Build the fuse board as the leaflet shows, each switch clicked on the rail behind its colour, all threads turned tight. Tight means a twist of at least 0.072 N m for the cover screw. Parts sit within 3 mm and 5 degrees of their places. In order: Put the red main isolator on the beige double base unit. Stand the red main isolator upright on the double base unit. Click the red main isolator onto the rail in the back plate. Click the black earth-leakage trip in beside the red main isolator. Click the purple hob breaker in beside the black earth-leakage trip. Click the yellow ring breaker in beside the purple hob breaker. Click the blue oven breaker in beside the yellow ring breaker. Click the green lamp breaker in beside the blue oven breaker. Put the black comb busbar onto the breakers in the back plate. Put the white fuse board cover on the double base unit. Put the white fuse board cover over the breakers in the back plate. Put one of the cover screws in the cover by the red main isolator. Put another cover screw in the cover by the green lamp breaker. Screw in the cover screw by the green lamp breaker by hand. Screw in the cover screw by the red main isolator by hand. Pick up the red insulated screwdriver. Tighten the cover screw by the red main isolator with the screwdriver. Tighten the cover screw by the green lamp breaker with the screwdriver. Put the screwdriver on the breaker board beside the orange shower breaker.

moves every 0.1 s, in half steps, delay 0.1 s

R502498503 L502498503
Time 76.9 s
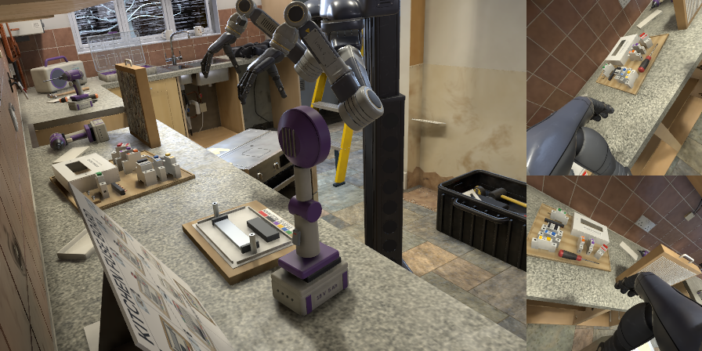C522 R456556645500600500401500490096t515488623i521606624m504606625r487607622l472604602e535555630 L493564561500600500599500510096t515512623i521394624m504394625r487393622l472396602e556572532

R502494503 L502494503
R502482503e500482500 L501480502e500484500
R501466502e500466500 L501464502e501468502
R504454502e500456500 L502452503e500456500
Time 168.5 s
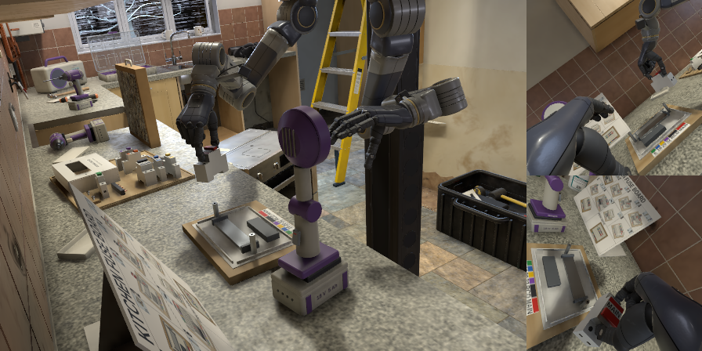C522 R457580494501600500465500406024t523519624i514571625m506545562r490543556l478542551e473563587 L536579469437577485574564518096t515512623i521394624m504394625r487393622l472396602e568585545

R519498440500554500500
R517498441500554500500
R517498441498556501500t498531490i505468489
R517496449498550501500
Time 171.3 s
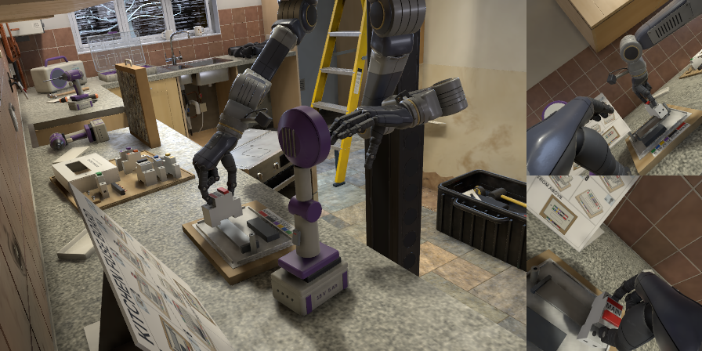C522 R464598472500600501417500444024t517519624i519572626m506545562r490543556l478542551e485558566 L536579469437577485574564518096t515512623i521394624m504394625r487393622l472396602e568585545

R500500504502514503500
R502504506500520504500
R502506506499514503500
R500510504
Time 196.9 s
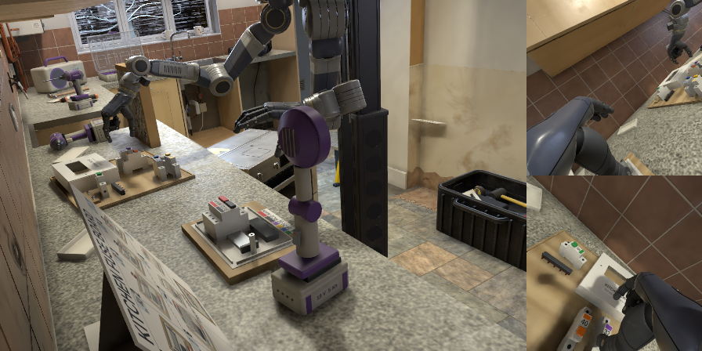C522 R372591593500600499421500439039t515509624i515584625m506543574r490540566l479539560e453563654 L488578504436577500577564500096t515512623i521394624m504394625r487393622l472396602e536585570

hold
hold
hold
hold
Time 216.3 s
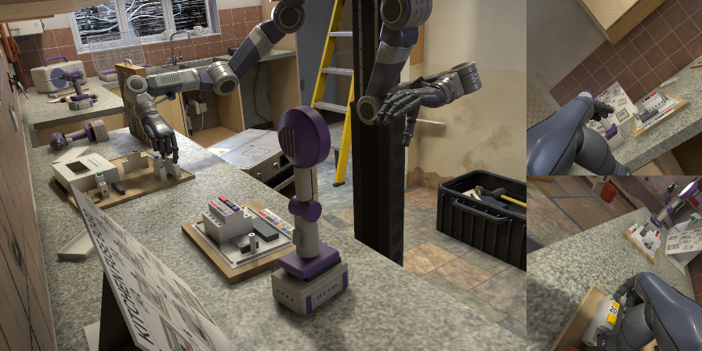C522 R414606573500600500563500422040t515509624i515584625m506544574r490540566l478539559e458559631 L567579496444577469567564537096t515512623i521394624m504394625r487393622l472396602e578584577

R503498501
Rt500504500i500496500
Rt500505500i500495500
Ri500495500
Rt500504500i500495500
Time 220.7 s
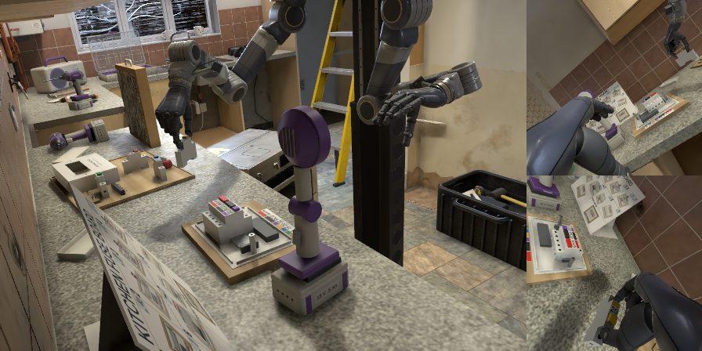C522 R440579520501600500463500407024t514519624i514572625m507545562r490543556l478542551e465564613 L567579496444577469567564537096t515512623i521394624m504394625r487393622l472396602e578584577

R547498408501554502500
R549498409500554500500e522460405
R547498408500556500500e533450400
R546498409500556500500e549440392
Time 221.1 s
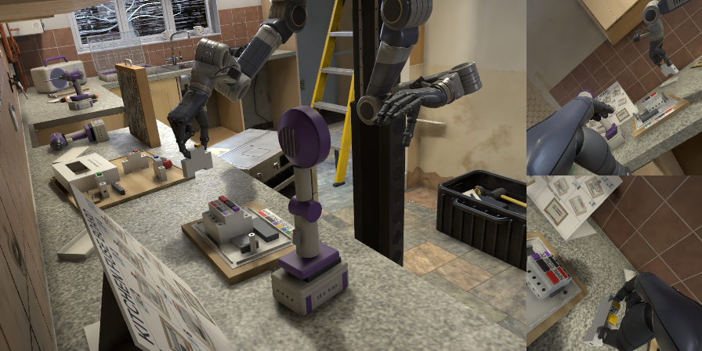C522 R450580499501600500429501430024t514519624i514572625m507545562r490543556l478542551e469558594 L567579496444577469567564537096t515512623i521394624m504394625r487393622l472396602e578584577

R537498431498544501500e547450417
R518498472
R503498498
hold
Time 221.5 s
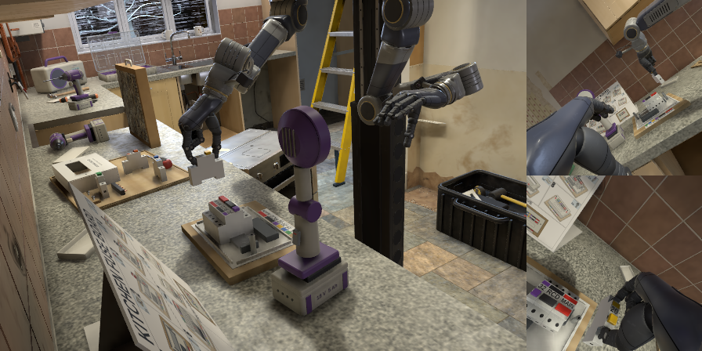C522 R456580487500600500414500450024t514519624i514572625m507545562r490543556l478542551e477548577 L568579495444576469567564537096t515512623i521394624m504394625r487393622l472396602e578584577

hold
hold
hold
R500500504
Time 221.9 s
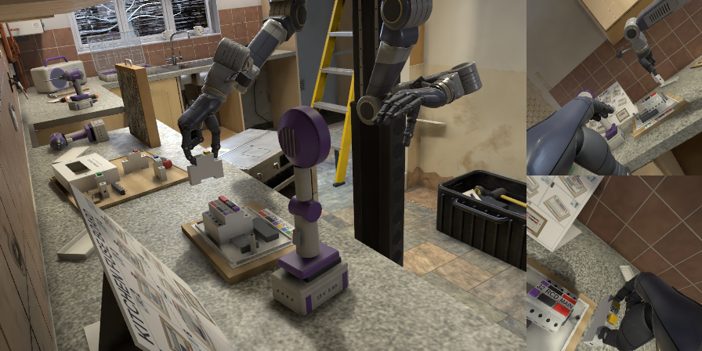C522 R456580487500600500414500449024t514519624i514572625m507545562r490543556l478542551e477548577 L567579496444577469567564537096t515512623i521394624m504394625r487393622l472396602e578584577

hold
R499498506
hold
R499498503500502500500
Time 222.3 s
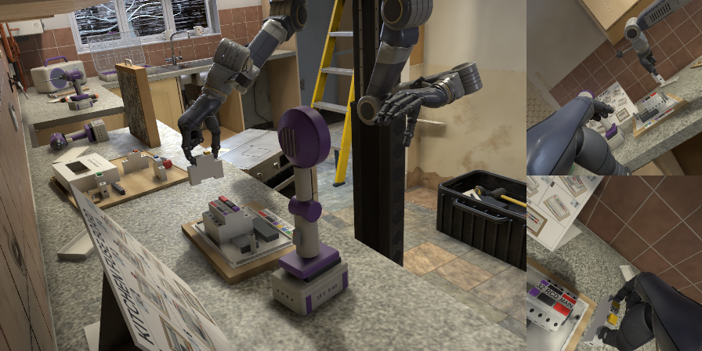C522 R456580487500600500414500449024t514519624i514572625m507545562r490543556l478542551e477549578 L567579496444577469567564537096t515512623i521394624m504394625r487393622l472396602e578584577

B500501500
B502508500
B505520499
R505498497 B509534498
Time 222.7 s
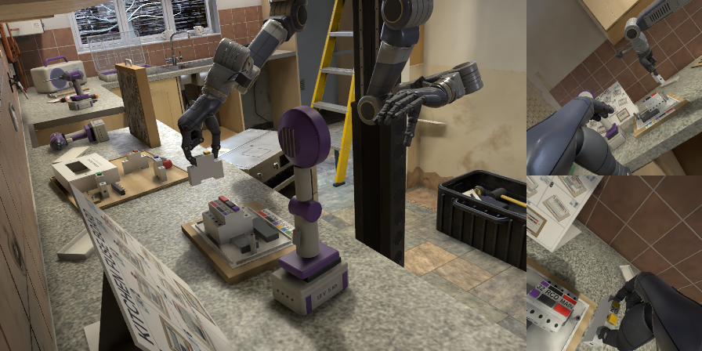C522 R456580486501600500413500450024t514519624i514572625m507545562r490543556l478542551e478548576 L568578495444577469567564537096t515512623i521394624m504394625r487393622l472396602e579584576

B511544499
B513550499
B513551499
B512547498
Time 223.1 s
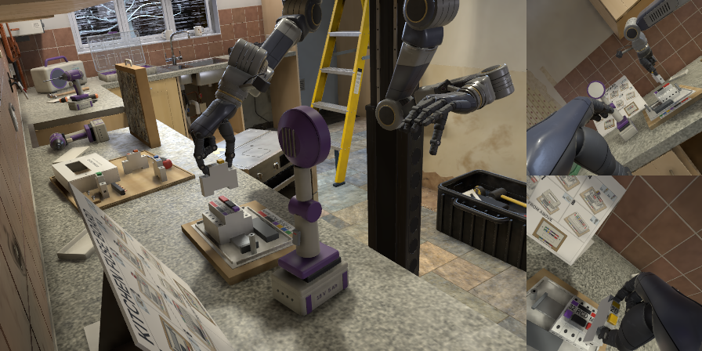C522 R467580467500600500413500450024t514519624i514572625m507545562r490543556l478542551e488548560 L579579475443577469567564537096t515512623i521394624m504394625r487393622l472396602e588585560

B510538498
B507526499
B503512500
hold
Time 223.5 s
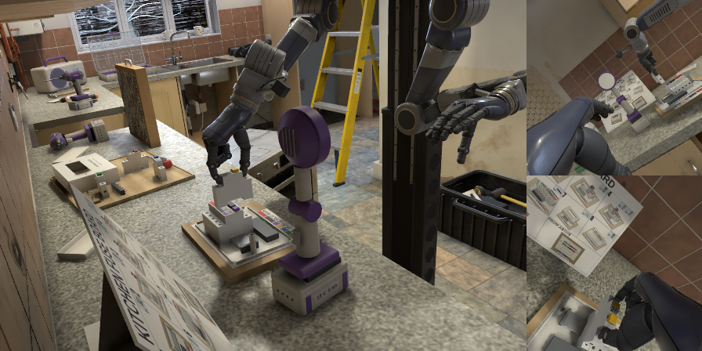C522 R474580454500600500413500451024t514519624i514572625m507545562r490543556l478542551e496549546 L586579462443576470567564537096t515512623i521394624m504394625r487393622l472396602e596584545

hold
hold
hold
hold
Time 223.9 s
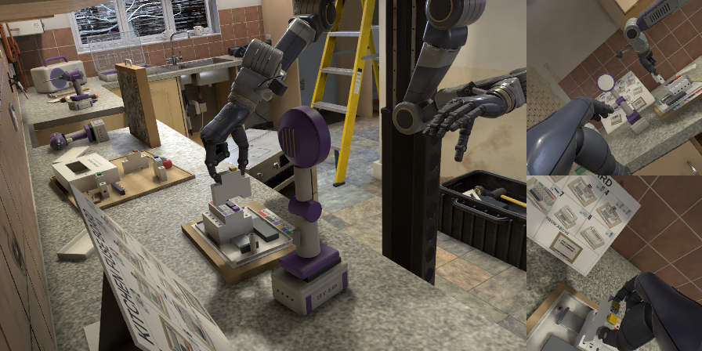C522 R473580456500600500413500451024t514519624i514572625m507545562r490543556l478542551e496549545 L585578463443576469567564536096t515512623i521394624m504394625r487393622l472396602e597584544

hold
hold
hold
R499508503499500498500
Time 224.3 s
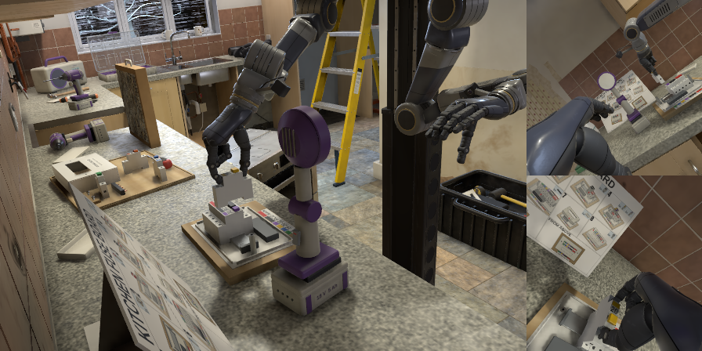C522 R474580454500600500413500451024t514519624i514572625m507545562r490543556l478542551e496548545 L586579462443577469567564536096t515512623i521394624m504394625r487393622l472396602e597585544

R499520498498502497500
R501530497
R502538499
R500546504
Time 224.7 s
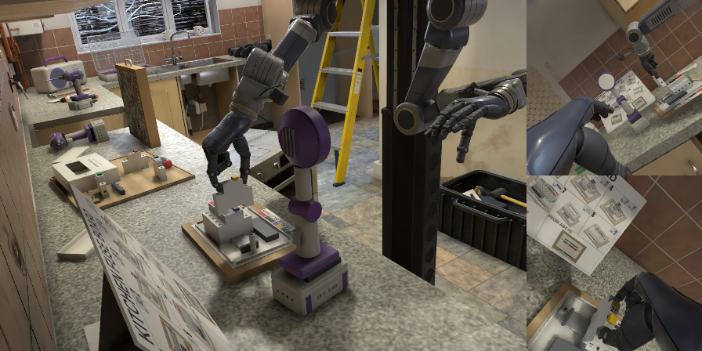C522 R473585454502600499413501452024t514519624i514572625m507545562r490543556l478542551e497549545 L585579462443577469567564536096t515512623i521394624m504394625r487393622l472396602e597584544

R500548507
R498548508
R497540507
R500524504
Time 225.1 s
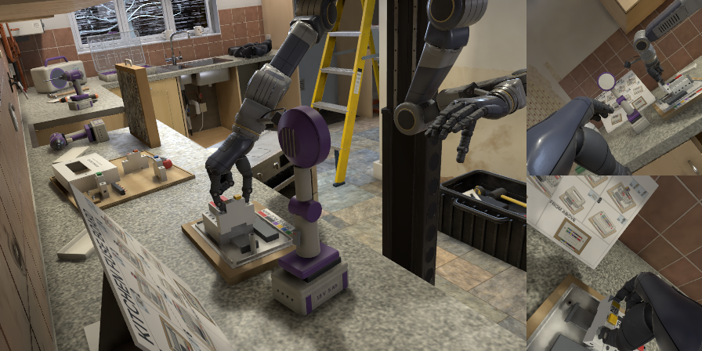C522 R473596455502600499413501452024t514519624i514572625m507545562r490543556l478542551e499554547 L585579463443577469567564536096t515512623i521394624m504394625r487393622l472396602e597584544

hold
hold
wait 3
R499502503499498498500
R499506503
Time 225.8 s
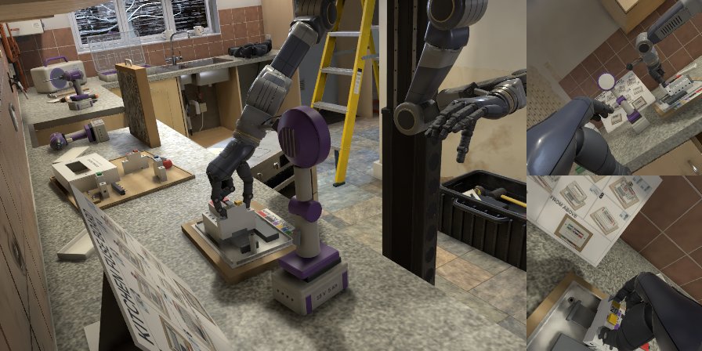C522 R473598455502600499413501451024t514519624i514572625m507545562r490543556l478542551e499555547 L585579463443577469567564536096t515512623i521394624m504394625r487393622l472396602e597584544

R499508503
R499508503
R500508504
R500508504
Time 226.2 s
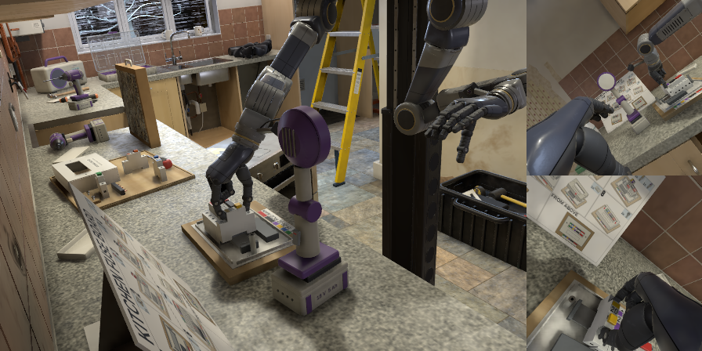C522 R473600455502600499413502451024t514519624i514572625m507545562r490543556l478542551e499555548 L585579462443577469567564536096t515512623i521394624m504394625r487393622l472396602e597584544

R500510504
R500510504
R499510503
R499514503
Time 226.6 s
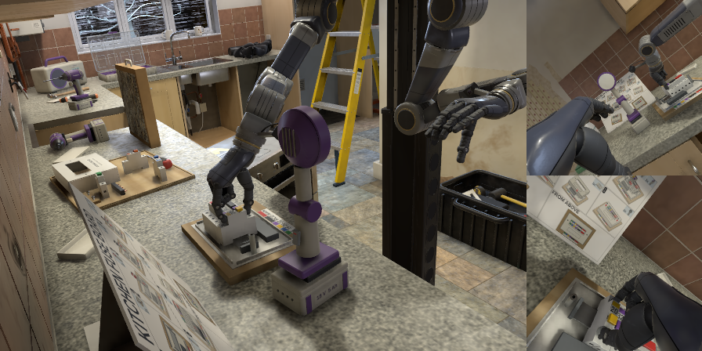C522 R473602455502600499413501451024t514519624i514572625m507545562r490543556l478542551e500556548 L586579463443576469567564536096t515512623i521394624m504394625r487393622l472396602e597584544

R498516504
R498520504
R498522504
R498526504
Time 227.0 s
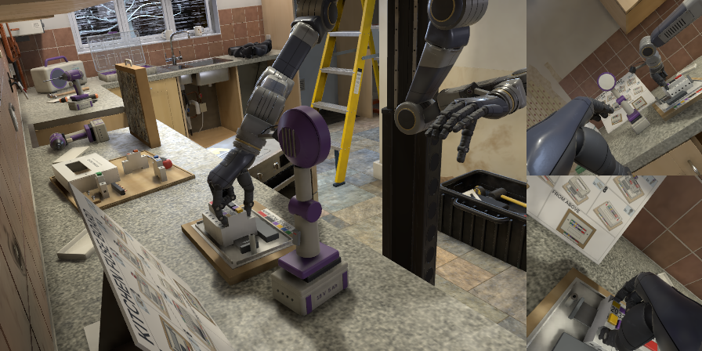C522 R473603455502600498413501451024t514519624i514572625m507545562r490543556l478542551e500556548 L586579463443576469567565536096t515512623i521394624m504394625r487393622l472396602e597584544

R498524504
R499526506
R499530506
R497500499500500500500
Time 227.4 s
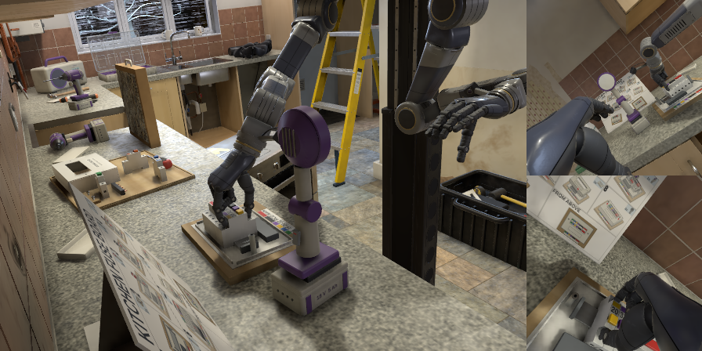C522 R473604455502600498413501450024t514519624i514571625m507545562r490543556l478542551e500556548 L586579463443576469567565536096t515512623i521394624m504394625r487393622l472396602e597584544

R498500501502500499500
R498504501
hold
hold
